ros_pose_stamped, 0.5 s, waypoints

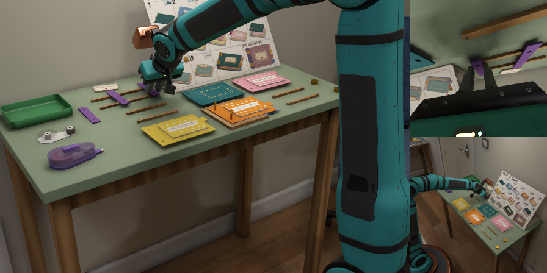R 791 -123 824, 60 -20 -78, 31 95 0, 21. Camera -173 749 1340, 59 -67 -46, -75 -66 0
pose: {position: {x: 0.7912, y: -0.1229, z: 0.8238}, orientation: {x: 0.149, y: 0.930, z: -0.054, w: 0.331}}
gripper: {position: 0.0209}

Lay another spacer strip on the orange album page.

pose: {position: {x: 0.7844, y: -0.1229, z: 0.8541}, orientation: {x: 0.149, y: 0.930, z: -0.054, w: 0.331}}
gripper: {position: 0.0095}
